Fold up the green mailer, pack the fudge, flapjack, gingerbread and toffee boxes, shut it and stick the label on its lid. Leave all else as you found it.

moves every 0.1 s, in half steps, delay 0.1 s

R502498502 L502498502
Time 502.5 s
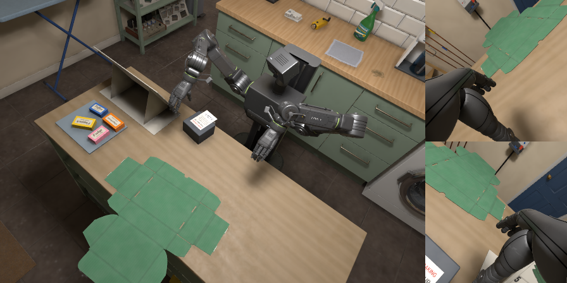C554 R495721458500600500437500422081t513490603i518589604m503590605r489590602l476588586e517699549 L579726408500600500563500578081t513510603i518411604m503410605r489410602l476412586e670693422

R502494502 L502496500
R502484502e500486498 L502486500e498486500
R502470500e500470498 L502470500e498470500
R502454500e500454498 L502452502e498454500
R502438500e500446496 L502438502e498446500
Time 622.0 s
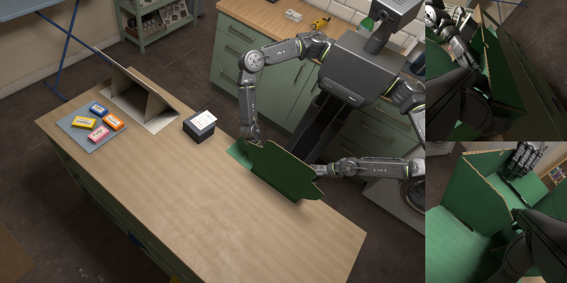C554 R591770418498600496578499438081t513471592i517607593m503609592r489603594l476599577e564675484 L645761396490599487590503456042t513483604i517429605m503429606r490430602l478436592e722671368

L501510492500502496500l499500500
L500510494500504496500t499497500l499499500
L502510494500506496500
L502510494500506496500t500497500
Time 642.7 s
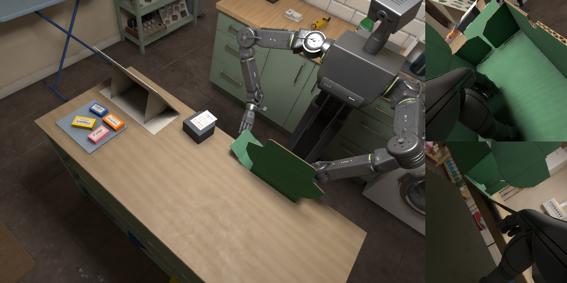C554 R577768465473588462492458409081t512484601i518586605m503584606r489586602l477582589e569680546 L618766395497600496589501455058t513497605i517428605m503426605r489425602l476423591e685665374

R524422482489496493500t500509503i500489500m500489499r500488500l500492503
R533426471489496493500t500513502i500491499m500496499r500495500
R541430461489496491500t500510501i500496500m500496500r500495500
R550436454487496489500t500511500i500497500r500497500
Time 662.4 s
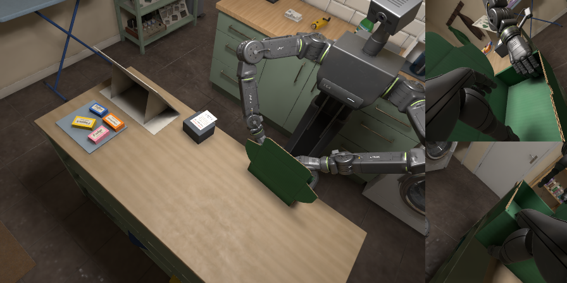C554 R596766430509599494577490437005t513538603i517555605m504556604r489554602l477562591e562665487 L623737395470595505591530473079t512506605i518415605m503415605r489415602l476416588e716656367

R443500461498490500500e505524484 L583456441489458507500e597462512
R441500461500490500500e507528485 L586458435490458505500e603472518
R441500461500490500500e507534485 L588458433488456503500e610488525
R452500470e507530487 L586462429491458493500e604486529
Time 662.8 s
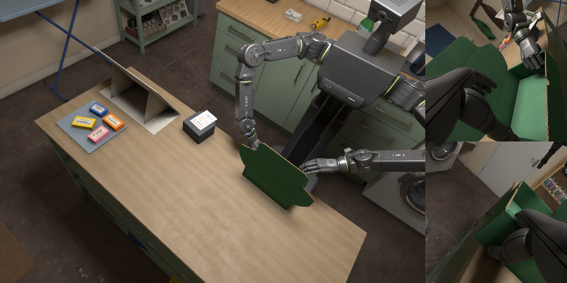C554 R587766424510599494581489442005t513538603i517555604m504556604r489554602l477562591e563669485 L636729385466594493594534492079t512506605i518415605m503415605r489415602l476416588e733652370

R469500481e505520490 L582466424494460479500e588480529
Re502512494 L577470418499462468500e566476527
Rt501517492i500487496m500499500l499499500 L575472418501464460500e550476526
L573474416503466458500e536478521
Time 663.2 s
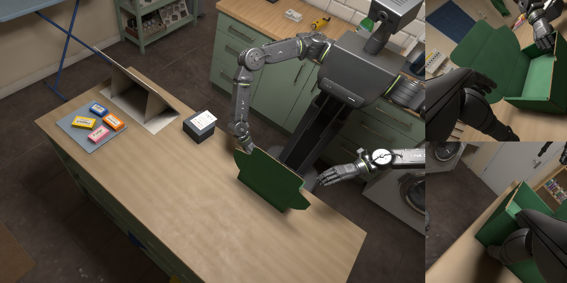C554 R582766421510599495582489444005t513538603i517555604m504556604r489554602l477562591e563671484 L649724372478596483596525512079t512506605i518415605m503415605r489415602l476416588e746649374

L573472418504466456500e527484516
L562476431505472462500e519488512
L540484457
hold
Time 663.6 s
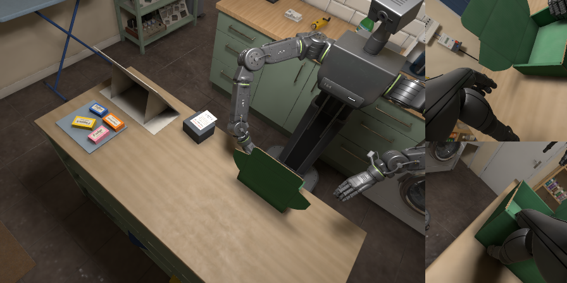C554 R582766421510599495582489444005t513538603i517555605m504556604r489554602l476561591e563671484 L660720359502599483595503530079t512506605i518415605m503415605r489415602l476416588e750647377

hold
L502496500
Rt500517492l501499500
L502498502
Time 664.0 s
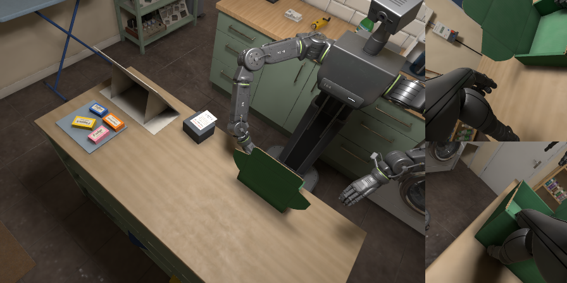C554 R582766421510599495582489444005t513538603i517555605m504556604r489554602l476561591e563671484 L662720357505599484595500532079t512506605i518415605m503415605r489415602l476416588e751647377

R500500502500498500500t500513494i500490497r500499500
R500500502502498502500t500504498i500497499l499500500
R500498502502500504500t500499500i500501500m500501500r500501500l499501500
R500498502503500506500t500499500i500501500m500502500l499502500
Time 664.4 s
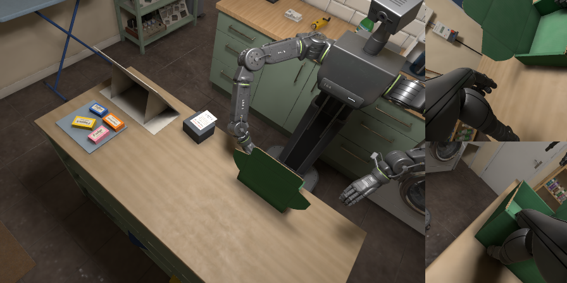C554 R582766421509600496582490444007t513537603i517556605m504556604r489554602l476561592e563670483 L662720357505599484595500532079t512506605i518415605m503415605r489415602l476416588e751647377

R500496502503500506500t500498500i500502500m500503500r500502500l500503500
R502486500t500498500i500502500m500503500r500503500l500504500
R502474502502500504500t500492500i500506500m500506500r500506500l500506500
R502458502t500481501i500512500m500512501r500511500l501509500
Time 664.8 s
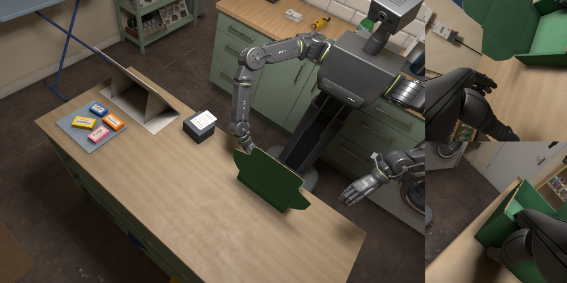C554 R582764421506600497583494444013t513534603i517560605m504560604r489558602l476565592e564667482 L662720357505599484595500532079t512506605i518415605m503415605r489415602l476416588e751647377

R500442502t500476501i500516500m500516501r500512501l501510500
R500422502t500476501i500517501m500517501r500514501l501511498
R500408502498502500500t500484500i500510500m500510500r500511500l501506499
R500412506488516501500t500491500i500503500m500504500r500505499l501502499
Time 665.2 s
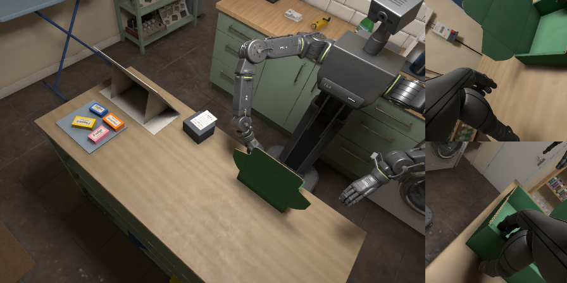C554 R582753420505600497583494444058t513508605i517579606m504579605r489574603l477578590e563658485 L662720357505599484595500532079t512506605i518415605m503415605r489415602l476416588e751647377

R501426512476532502500i500497500m500499500l500499500
R499440518466544503500i500496500m500497500l500499501
R498446520462552503500m500496500l500498501
R498448520461554505500
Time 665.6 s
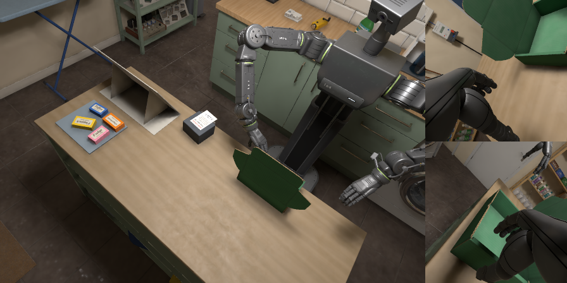C554 R581742422500598481570486430059t513504605i517575605m504577605r489575602l477577591e560653500 L662720357505599484595500532079t512506605i518415605m503415605r489415602l476416588e751647377

R499450518463554505500l500499500
R499450516465552507500l500501500
R499452516469552508500
R490456521483554509500
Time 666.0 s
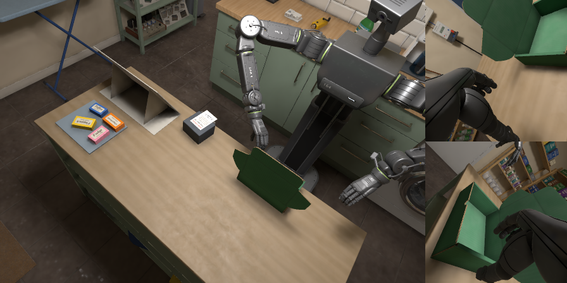C554 R581734424488593464547473416058t513504605i517575605m504575605r489575602l477577591e559656517 L662720357505599484595500532079t512506605i518415605m503415605r489415602l476416588e751647377

R480462526498558506500e505488537
R471468530510560503500e504478524
R467472531516560501500e505488514
R465474533518560501500e503494514
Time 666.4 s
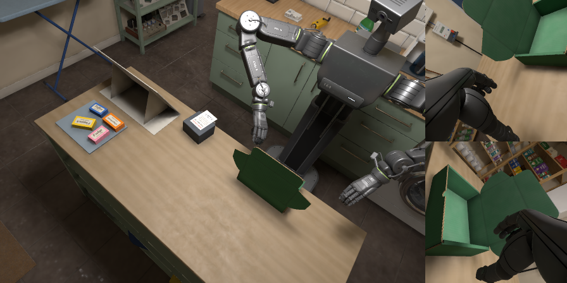C554 R576729428475592471518475405058t513504605i517575605m504575605r489575602l477577591e560654523 L662720357505599484595500532079t512506605i518415605m503415605r489415602l476416588e750647377

R465474533520558502500e501502510
R463474533520542498500e502500520
R461474531521526492500e506498527
R458474529521512486500e507492535
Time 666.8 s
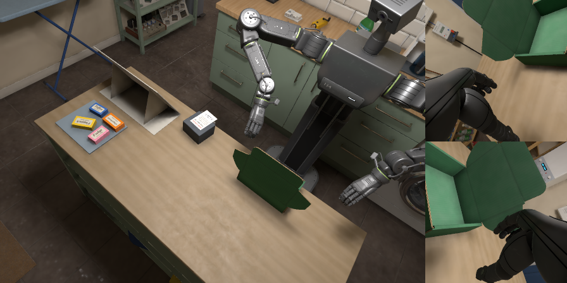C554 R570725433471595488492485401058t513504605i517575605m504575605r489575602l477577591e560654526 L662720357505599484595500532079t512506605i518415605m503415605r489415602l476416588e750646377

R456474526519508484500e507496533
R454474524520506482500e508496527
R456476523518504481500e506498521
R469482516513502487500e503502512
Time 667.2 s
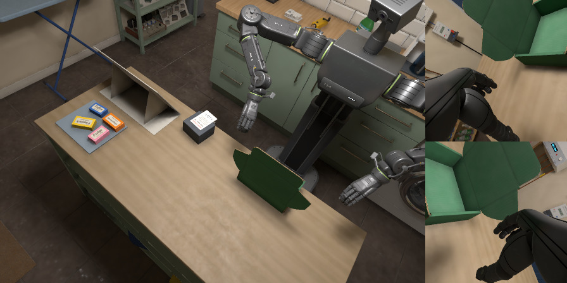C554 R563721438480598500488497401058t513504605i517575605m504575605r489575602l477577591e562654531 L662720357505599484595500532079t512506605i518415605m503415605r489415602l476416588e750647377

Re501498508
hold
hold
hold
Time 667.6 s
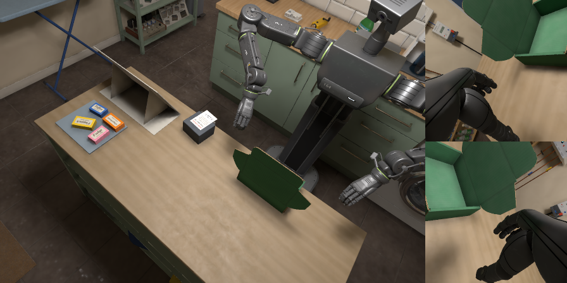C554 R561720439483599503487501401058t513504605i517575605m504575605r489575602l477577591e562654532 L662720357505599484595500532079t512506605i518415605m503415605r489415602l476416588e750647377

R502498502
hold
hold
hold
R504496502 L504498502
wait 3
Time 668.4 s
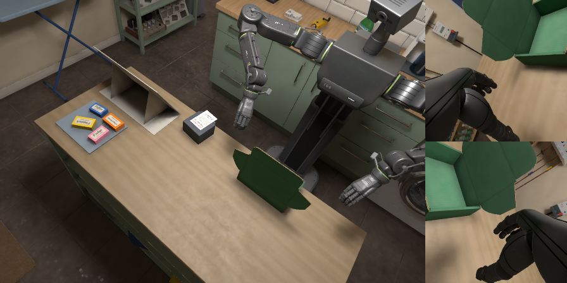C554 R561720439483599503487501401058t513504605i517575605m504575605r489575602l477577591e562654532 L662720357505599484595500532079t512506605i518415605m503415605r489415602l476416588e751647377

hold
B500499500
B500496500
B499491500
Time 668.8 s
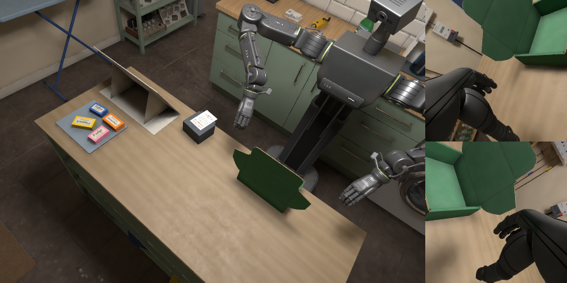C554 R561719439483599503487501401058t513504605i517575605m504575605r489575602l477577591e561654533 L662720358505599484595500532079t512506605i518415605m503415605r489415602l476416588e750647378

B499486500
B499482500
B499477500
B499473500
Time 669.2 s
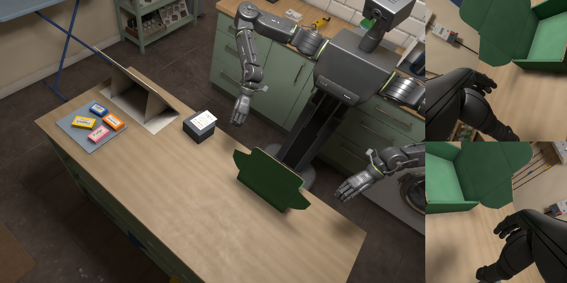C554 R555719444483599503487501401058t513504605i517575605m504575605r489575602l477577591e556654538 L656720363505599484595500532079t512506605i518415605m503415605r489415602l476416588e745647383

B499468501
B498464501
B498460500
B498456500
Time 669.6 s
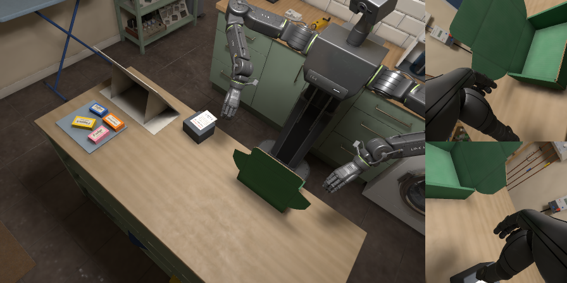C554 R544719454483599503487501401058t513504605i517575605m504575605r489575602l477577591e545654548 L645720373505599484595500532079t512506605i518415605m503415605r489415602l476416588e734647393

B498452501
B497449501
B497446500
L500498504 B497443500
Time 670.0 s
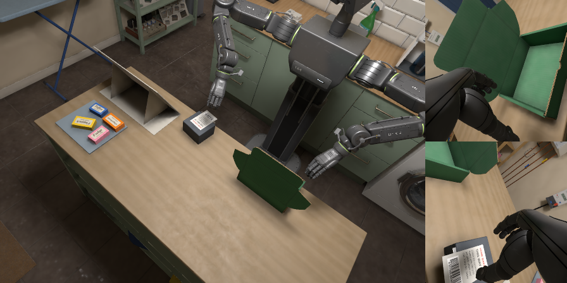C554 R528719469483599503488501401058t513504605i517575605m504575605r489575602l477577591e528654562 L629720387505599484595500532079t512506605i518415605m503415605r489415602l476416588e718647408

B498440501
R500500504 B497437501
B497435500
B497433500
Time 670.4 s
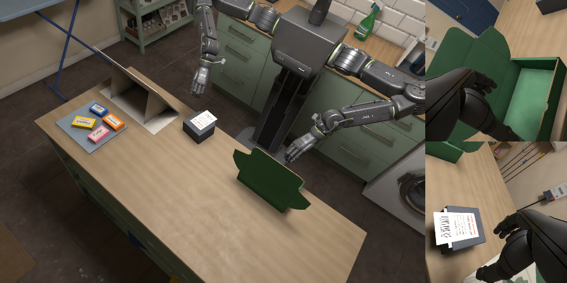C554 R508720486483599503488501401058t513504605i517575605m504575605r489575602l477577591e508654580 L609720405505599484595500532079t512506605i518415605m503415605r489415602l476416588e698647425

B497432501
B497431501
B497429500
B496428500
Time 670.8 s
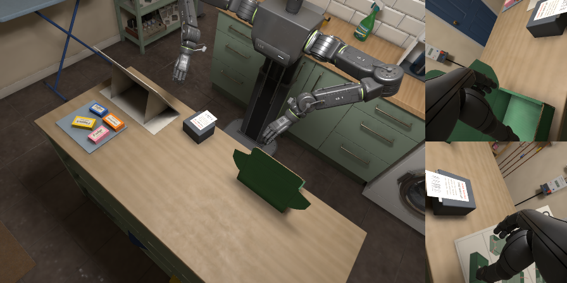C554 R486719506483599503488501401058t513504605i517575605m504575605r489575602l477577591e486654600 L587720425505599484595500532079t512506605i518415605m503415605r489415602l476416588e676647445

B496428501
B497428501
B497428501
B497429501
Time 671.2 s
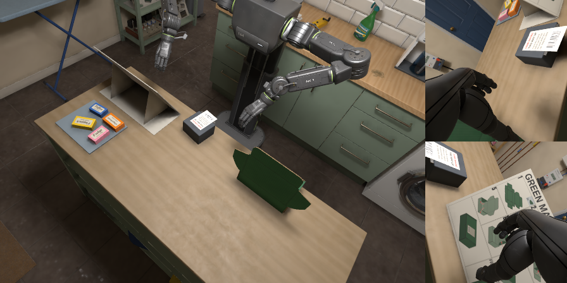C554 R462720527483599503488501401058t513504605i517575605m504575605r489575602l477577591e462654620 L564720446506599484595500532079t512506605i518415605m503415605r489415602l476416588e653647466

B497430500
B496431500
B496433501
B497434501
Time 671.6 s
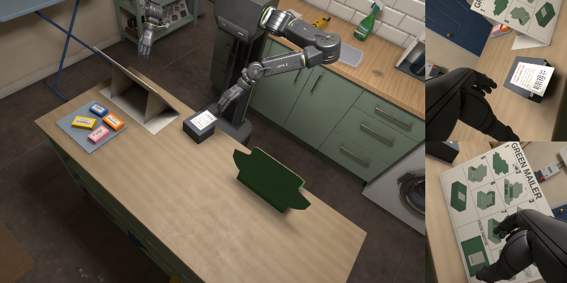C554 R440720546483599503488501401058t513504605i517575605m504575605r489575602l477577591e440654639 L542720466506599484595500533079t512506605i518415605m503415605r489415602l476416588e631647486

B497436500
B497439500
B498441501
B498444501
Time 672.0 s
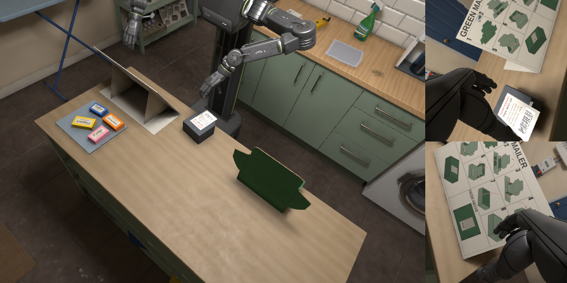C554 R420720564483599503489501401058t513504605i517575605m504575605r489575602l477577591e420654657 L522720483506599484594500533079t512506605i518415605m503415605r489415602l476416588e610647504

B497447501
B497451500
B498454500
B498458500
